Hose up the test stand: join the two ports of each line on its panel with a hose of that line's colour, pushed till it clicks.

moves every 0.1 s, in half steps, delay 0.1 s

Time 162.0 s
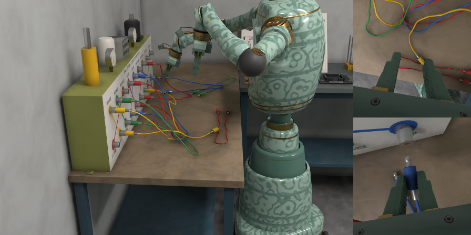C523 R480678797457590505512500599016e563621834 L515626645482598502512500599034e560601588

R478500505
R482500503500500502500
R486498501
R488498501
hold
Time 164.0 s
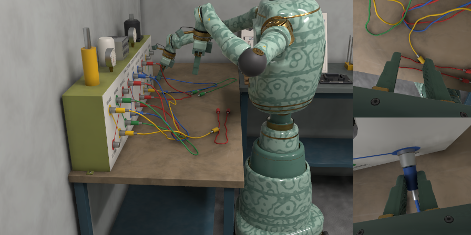C523 R472679798458591505513500599016e558622830 L515625645483598502512500599034e560601588

R500498500 L500500500
R500498498
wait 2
R500498500500500502518
hold
R502498500
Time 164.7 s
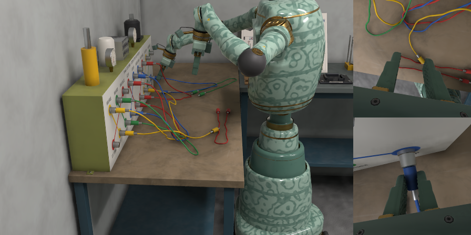C523 R472679798456590506513500599034e559622830 L515625645483598502512500599034e560601588

hold
R504494500
R510484499
R518464497
R526444498
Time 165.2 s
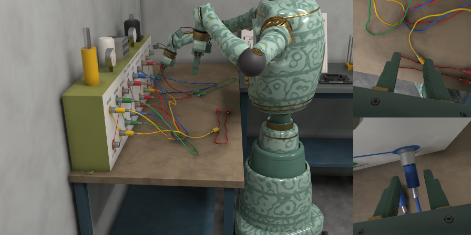C523 R473677798456590505513500599034e560621831 L515625645483599502512500599034e560601588

R528424498500498500500
R524410498500496498500e507452522
R534428494500484498500
R559472490500464500500
R577510487500452500500
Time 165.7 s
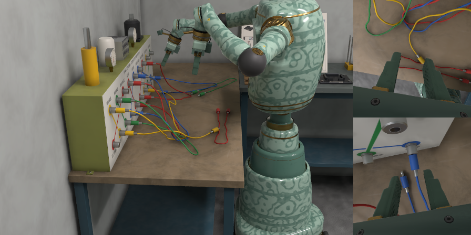C523 R481658797456590503507500600034e563612838 L515625645483599502512500599034e560601588

R583530488500448498500
R583536486500446498500
R583538486500446498500
R583538486500448498500
R583538488500448500500
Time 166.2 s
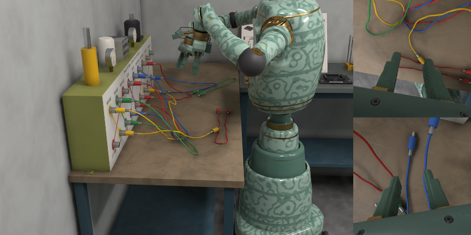C523 R502665793460590483460500592034e581613848 L515625645483599502512500599034e560601588

R581536487500450500500
R573532489500454498500
R557526492500464498500
R538518495500476500500
R522510495500486500500
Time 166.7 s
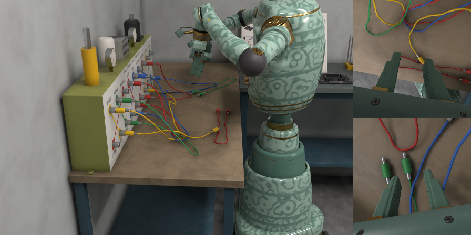C523 R522674790472591468425500566034e593611852 L515625645483598502512500599034e560601588

hold
R502500500
hold
hold
R496510496500502500500
R493524491500504500500
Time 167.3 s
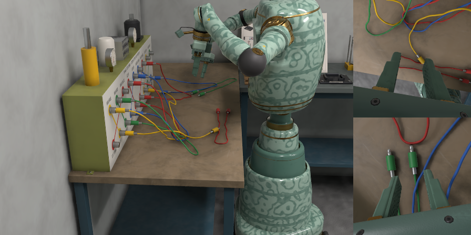C523 R525676789474591467421500562034e595611852 L515625645483598502512500599034e560601588

R485544483500508500500
R480560477500510500500
R481562479500508500500
R487556485500504500500
R493542489500502500500
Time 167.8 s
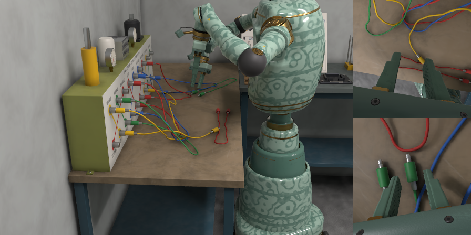C523 R521690784472591468425500566034e589620848 L515625645483599502512500599034e560601588

R496528494
R498514496
hold
R500506498500500500466
hold
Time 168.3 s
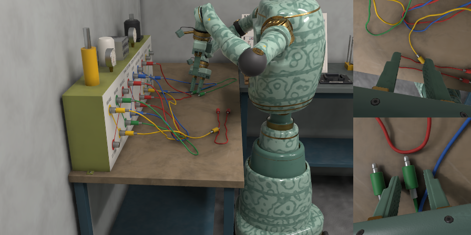C523 R520695783471591469426499567032e587624846 L515625645483598502512500599034e560601588

R502506496498500498500
hold
hold
hold
R504494498
R508478503
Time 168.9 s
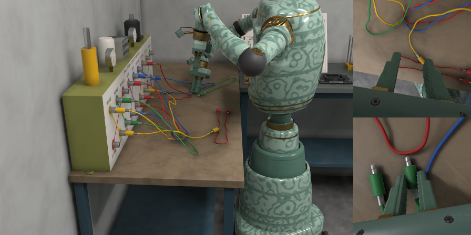C523 R520694783471591469426499567016e587624846 L515625645483598502512500599034e560601588

R510452507
R509428511
R501416508500508500500
R490414501500518498500
R465430488500532498500
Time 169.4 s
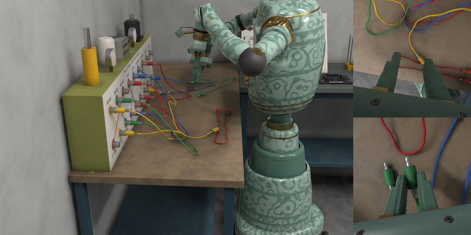C523 R521678785470590470429500571016e590616850 L515625645483598502512500599034e560601588

R444450474500544500500e439502478
R434464467500552500500
R434472467500554500500
R432474467500554500500
R434476467500554500500
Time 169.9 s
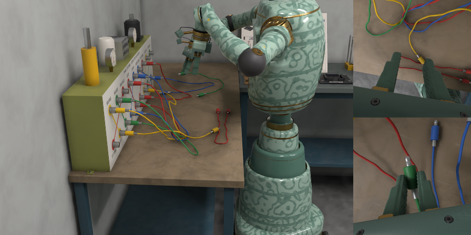C523 R504666778460591486466500594016e574617843 L515625645483598502512500599034e560601588

R434482469500554500500
R432490471500550500500
R435514480500538500500
R445540488500524502500
R456554497498512502500
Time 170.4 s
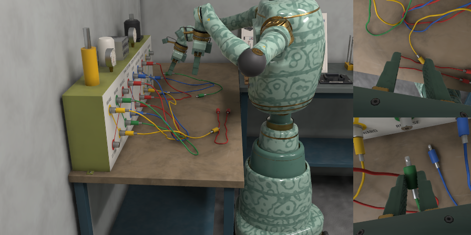C523 R486666771458591504509500600016e554618827 L515625645483598502512500599034e560601588

R466556502
R478546505
R486530503500500500500
R494516502
hold
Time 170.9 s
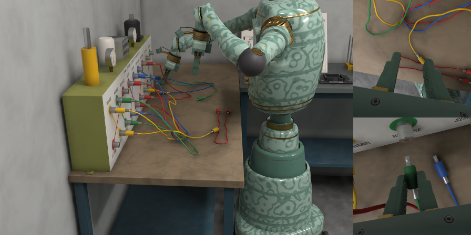C523 R478677771458591505513500599016e552624821 L515625645483598502512500599034e560601588

hold
hold
hold
hold
R492502503500500502500
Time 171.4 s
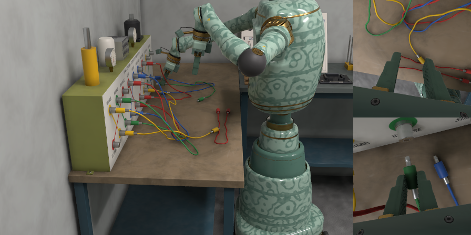C523 R478677771458591505512500599016e552624820 L515625645483599502512500599034e560601588

R483502507500500504500
R478502507502502504500
R476502506502502504500
R480500505
R484498503
